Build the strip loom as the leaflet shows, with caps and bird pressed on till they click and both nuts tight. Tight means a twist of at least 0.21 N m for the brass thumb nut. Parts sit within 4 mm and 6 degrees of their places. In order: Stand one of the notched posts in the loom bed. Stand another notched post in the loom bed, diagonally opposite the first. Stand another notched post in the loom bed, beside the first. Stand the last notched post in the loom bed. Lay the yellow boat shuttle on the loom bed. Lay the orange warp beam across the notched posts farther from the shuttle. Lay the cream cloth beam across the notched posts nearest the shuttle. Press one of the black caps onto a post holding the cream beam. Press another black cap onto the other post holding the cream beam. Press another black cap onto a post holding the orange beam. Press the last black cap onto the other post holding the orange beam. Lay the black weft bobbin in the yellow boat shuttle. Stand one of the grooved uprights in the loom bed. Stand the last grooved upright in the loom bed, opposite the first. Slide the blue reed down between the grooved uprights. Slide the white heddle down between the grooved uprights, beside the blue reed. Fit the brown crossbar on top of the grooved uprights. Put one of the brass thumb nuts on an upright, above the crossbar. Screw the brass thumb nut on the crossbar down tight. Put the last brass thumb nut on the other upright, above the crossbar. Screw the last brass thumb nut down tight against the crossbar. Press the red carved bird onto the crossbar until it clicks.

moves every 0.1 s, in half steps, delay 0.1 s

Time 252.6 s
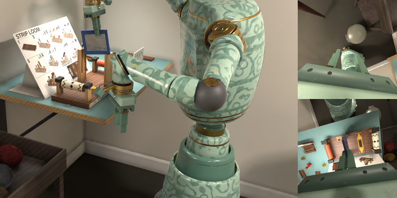C524 R451620691517598492463499407004e494554744 L486657548499600501459499591043e548606510

hold
R501502501
R501492501
R501478501
R501468499
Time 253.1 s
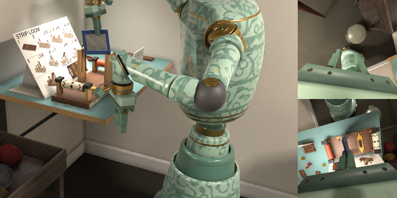C524 R452620691517598493463500407004e495553744 L486657548499600501459499591043e548606510

R503468500
R501480501
hold
R500498500
hold
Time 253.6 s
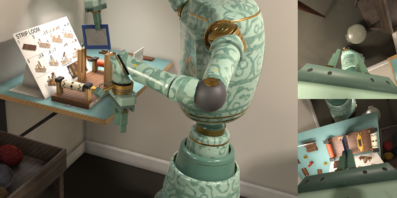C524 R452614691517598493463500407004e496551744 L486657548499600501459499591043e548606510

hold
hold
hold
R499500501505500510500
R496500502508498518500e509498511
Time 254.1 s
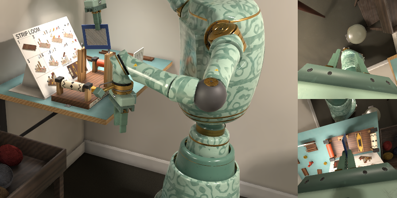C524 R452614691517598493463500407004e496551743 L486657548499600501459499591043e548606510

R496498502509498522500
R496498502508498521500
R499500501503500514500
hold
R501498501500500500500
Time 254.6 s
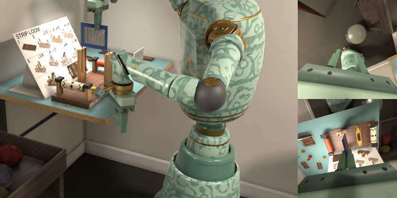C524 R450614691501600499464500407004e498549746 L486657548499600501459499591043e548606510

hold
hold
hold
R501504501499500499500
R501508501498500496500
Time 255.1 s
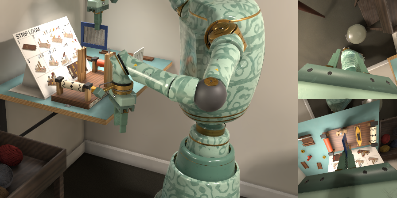C524 R450614692501600499464500407004e498549746 L486657548499600501459499591043e548606510

R500510503498500496500
R499508501498500496500
R499508501498500496500
R499506501
R500506500
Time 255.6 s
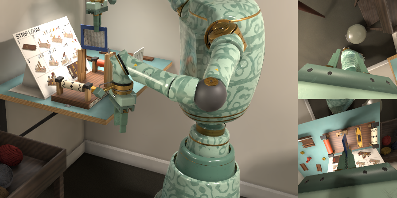C524 R450617692505600498464500407004e497551746 L486657548499600501459499591043e548606510

R500506500499500499500
R497504503
R493502504
R497504503501500501500
R501506499502500504500
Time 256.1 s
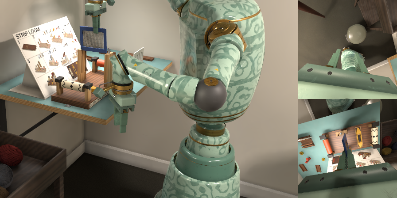C524 R449619693506600497464499407004e496552745 L486657548499600501459499591043e548606510

R504506498502500504500
R504506498502500504500
R504504498502500504500
R506504500
R506502500500500503500
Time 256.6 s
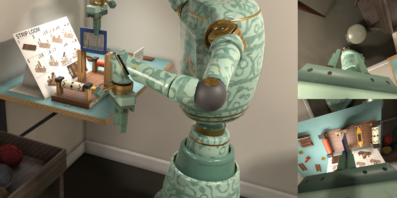C524 R450620692502600499464500407004e497552746 L486657548499600501459499591043e548606510

R504502498502500504500
hold
hold
hold
R503518500
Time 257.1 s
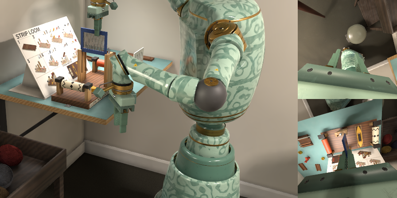C524 R450621692500600500464500407004e497552746 L486657548499600501459499591043e548606510

R503538500e490522505
R503548500e487528505
R500548500
R501548501
R503548500
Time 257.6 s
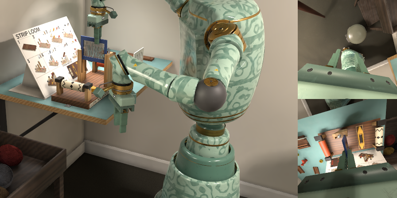C524 R451632692500600500464500407004e495556747 L486657548499600501459499591043e548606510

R503548500
R501548501
R500544500e487526499
R501538499
R503526500
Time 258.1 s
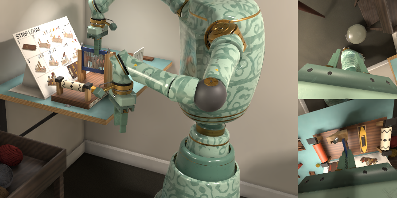C524 R451644692501600500464500407004e492562746 L486657548499600501459499591043e548606510

R501512501
R500504500
R500502500
hold
R501500501
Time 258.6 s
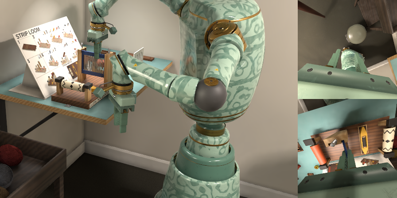C524 R451647692500600500464500407004e491564746 L486657548499600501459499591043e548606510

hold
hold
R501500499500500500512
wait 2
R501498501
hold
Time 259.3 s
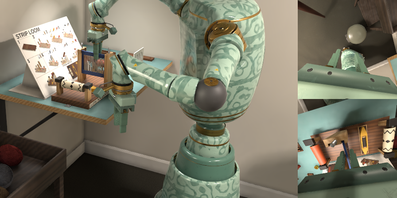C524 R451648692500600500464500407016e491564746 L486657548499600501459499591043e548606510

hold
hold
hold
R501470501500498500500
R504442507500496500500
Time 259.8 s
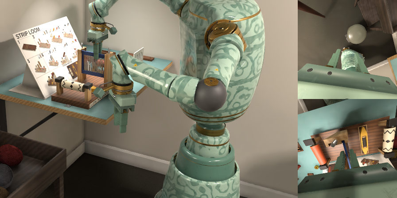C524 R451647692500600500464500407016e491564746 L486657548499600501459499591043e548606510

R518436531500482500500
R535454556500468500503e553502561
R547482578500456500500e563532579
R553506586501450499500
R555518590501448499500
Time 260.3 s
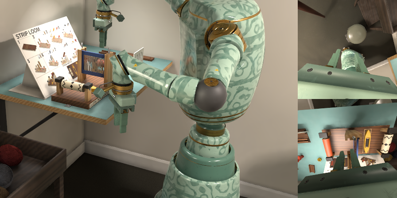C524 R457636702500600499484499401019e501563757 L486657548499600501459499591043e548606510

R556522589501448499505
R556522589501448499500
R556522589501448499503
R555522590501448501500
R555524590503448500500
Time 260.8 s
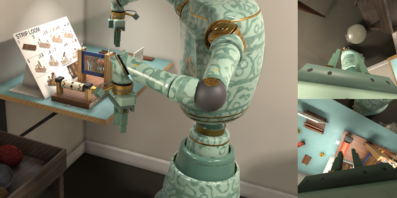C524 R471641725501600499530499405027e524581775 L486657548499600501459499591043e548606510

R556524592501446499500e599596514
R556522589501446499500e598588502
R556522592503448500500
R556522592503448500500
R556524592504448498500
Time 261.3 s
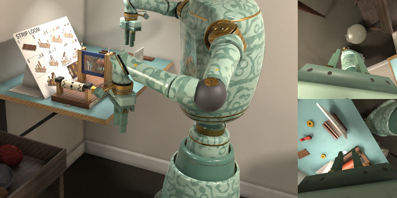C524 R486646748500600498571499430027e551606778 L486657548499600501459499591043e548606510

R553524586504450498500
R544518572501460499500e555532480
R533512553501472499500e536514488
R519506529501484499500
R509502511
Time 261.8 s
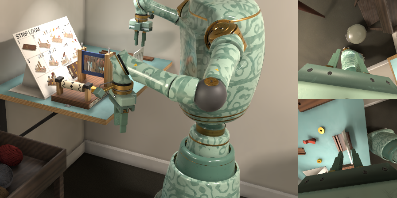C524 R498651768500600499592499461027e567618772 L486657548499600501459499591043e548606510

hold
hold
R497520500503500500500
R496542499
R497550497
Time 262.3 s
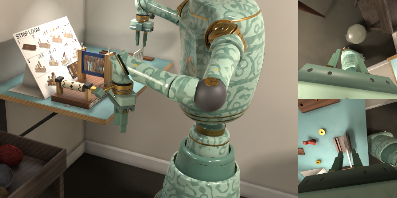C524 R499653769501600500593499464027e567619772 L486657548499600501459499591043e548606510

R499542499
R500528500
R500514500
Re498512493
hold
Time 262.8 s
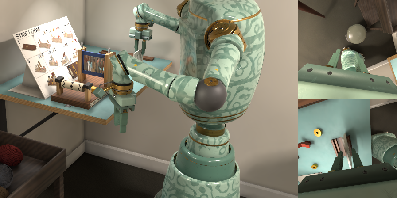C524 R498662769501600500593499464027e567626768 L486657548499600501459499591043e548606510

R501500499500502500500
R503500500500502500473
R501500501500500500500
hold
hold
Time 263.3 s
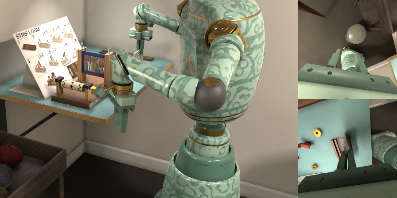C524 R498663769501600500593499463004e567628767 L486657548499600501459499591043e548606510

hold
hold
R499468499
R494438492500496500500
R479420472500482500500
R465422453500468500500
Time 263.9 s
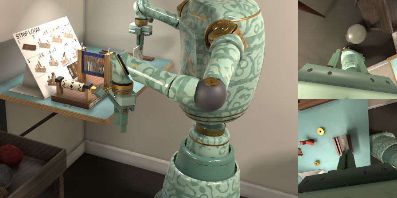C524 R497655768501600500594500466004e567622771 L486657548499600501459499591043e548606510

R450428439500456500500
R444436431499452499500
R441440425497450500500
R441442425499450501500
R441444425499448501500
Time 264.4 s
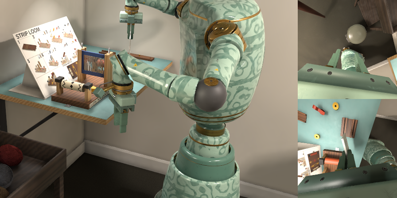C524 R483637750501600500600499506004e549604779 L486657548499600501459499591043e548606510

R440448424499448501500
R439452422499448501500
R439454422499448501500
R437454421499446501500
R436456422499446501500
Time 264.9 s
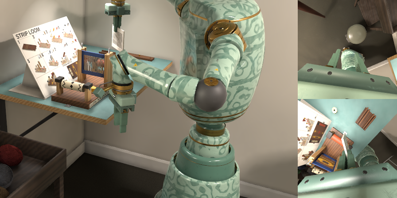C524 R467625730501600501586499551004e526579776 L486657548499600501459499591043e548606510

R434454421499444501500
R436456422499446501500
R436456420499446501500e429456433
R439464422499448501500e433474434
R453492442499460501500
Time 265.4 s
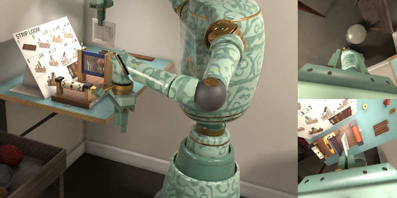C524 R450613709501600501551499586004e506561760 L486657548499600501459499591043e548606510

R468518464499474501500
R484518485499486501500
hold
R500500503499500501500
hold
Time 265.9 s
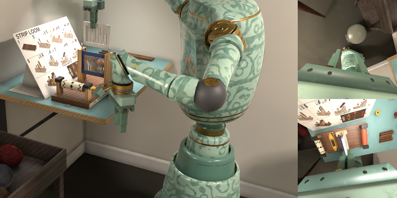C524 R445616702501600500536500593004e497560752 L486657548499600501459499591043e548606510

hold
R500500500499500499500
R501502499498500496500
R501504499498502496500
R503506500498502496500
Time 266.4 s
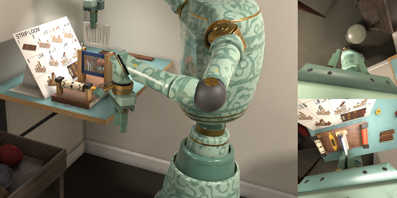C524 R445616702503600499536500593004e497561752 L486657548499600501459499591043e548606510

R501506501
R499508501497500497500
R499508501
R500506500500500497500
R496504502
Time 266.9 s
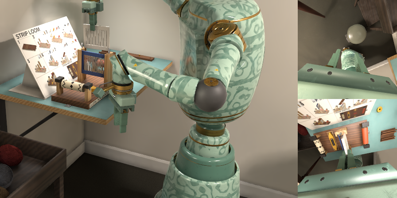C524 R444618702505600497537501593004e496562752 L486657548499600501459499591043e548606510

R494502503
R497502503500500503500
R501504501
R504506498502500504500
R506506497502500504500
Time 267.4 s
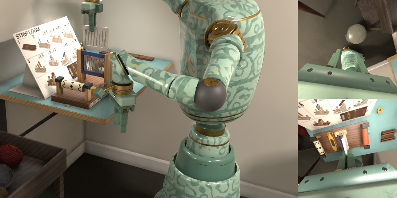C524 R444620703504600498537501593004e496562752 L486657548499600501459499591043e548606510

R507506498503500506500
R507504498503500506500
hold
R503500500
hold
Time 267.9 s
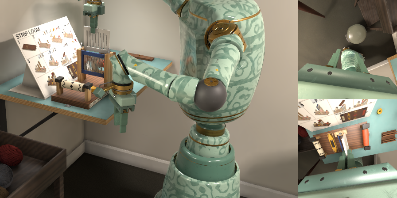C524 R445621702501600500537500593004e497563753 L486657548499600501459499591043e548606510

hold
R501518499
R501538499
R503548500
R501548501
R503548500e496508499
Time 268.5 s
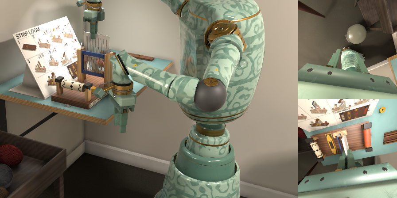C524 R445629702501600500537500593004e496565753 L486657548499600501459499591043e548606510

R501548499e494502494
R501548499e494502494
R503548500e494502494
R503544500e494496492
R501538499e494502494
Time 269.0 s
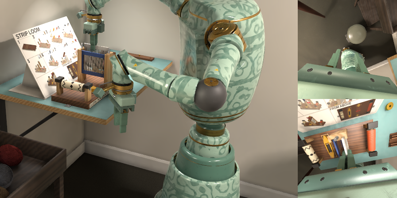C524 R445642702501600500537500593004e494567752 L486657548499600501459499591043e548606510

R500524500e497508500
R501512501e500506503
R501504501e500500500
R501502499
hold
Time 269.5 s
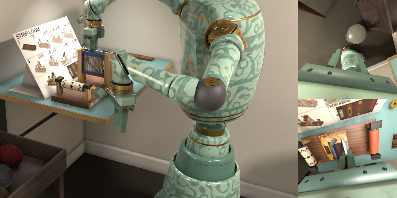C524 R445647702500600500537500593004e493568751 L486657548499600501459499591043e548606510

R500500500
hold
hold
R501500501499500501512
hold
R500500500499500499500
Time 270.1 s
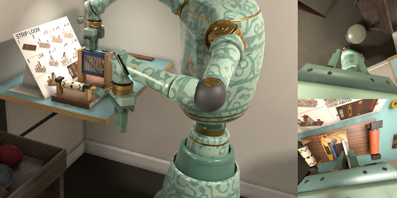C524 R445648702500600499537501593016e493568751 L486657548499600501459499591043e548606510

R501498499
hold
hold
hold
R502468504
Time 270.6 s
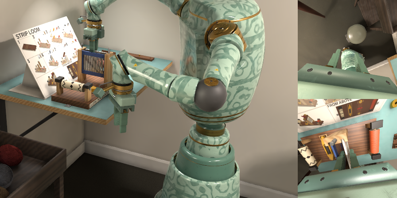C524 R445647702501600499537501593016e493568751 L486657548499600501459499591043e548606510

R505438513
R518434539
R530458570500500500506
R536488590
R541514599501500499508
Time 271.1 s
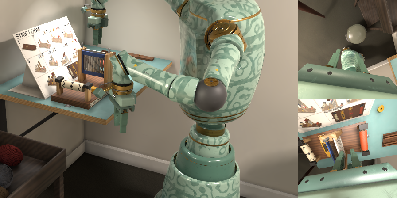C524 R449636712500600499537501593022e501564758 L486657548499600501459499591043e548606510

R542530601
R541536599500500500507
R539538601
R541538602501498499506
R542538601
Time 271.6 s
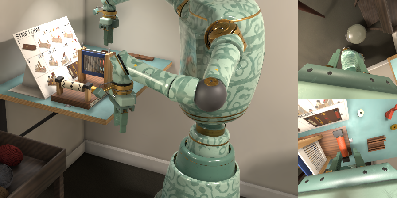C524 R460644738500600498537502593042e521578773 L486657548499600501459499591043e548606510

R541538599503500500507
R541538602
R541538602503500500506e567562508
R541538602
R541536602
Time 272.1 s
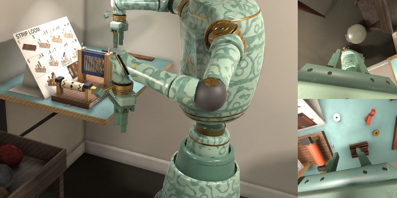C524 R471653764500600499536501593054e540597779 L486657548499600501459499591043e548606510

R541536602
R541538602
R541538602
R541536602
R541536602
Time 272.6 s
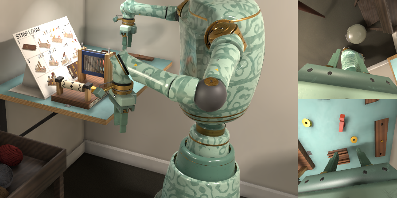C524 R481663790500600499536501593054e552608777 L486657548499600501459499591043e548606510

R541536602
R541536599
R539534595500500500500
R532528580
R524520562503500500500
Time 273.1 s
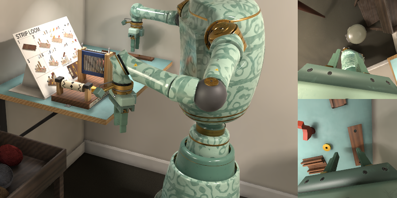C524 R492672815500600498536502593054e552614776 L486657548499600501459499591043e548606510

R515510534
R506502514
hold
hold
hold
hold
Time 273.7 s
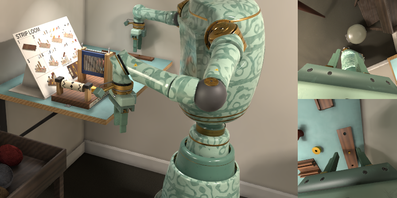C524 R494674821500600499536500593054e550614776 L486657548499600501459499591043e548606510

R499520504
R499540507
R497546506
R499540501
R500528500
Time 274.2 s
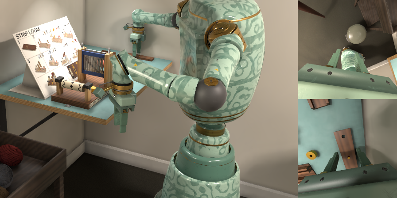C524 R493682822500600499536500593054e547616775 L486657548499600501459499591043e548606510

R500514500
R500504500
R501502501
hold
R500500500500500500460
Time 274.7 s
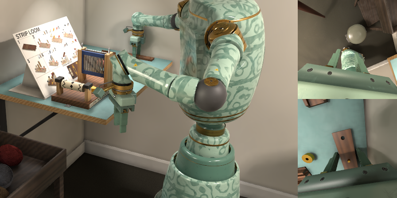C524 R494685822500600500536500593054e546617774 L486657548499600501459499591043e548606510

R500500500500500500460
R500500500500500500460
R500500500500500500490
R500500500500500500490
R501500499500500500490
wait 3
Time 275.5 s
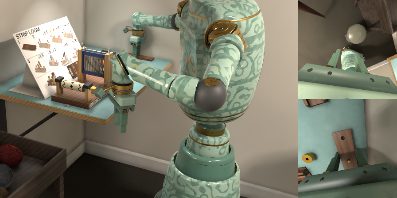C524 R494685822500600500536500593045e546617774 L486657548499600501459499591043e548606510

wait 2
R497468489
R491440472
R477432443e533474509
R467442416
R462450403
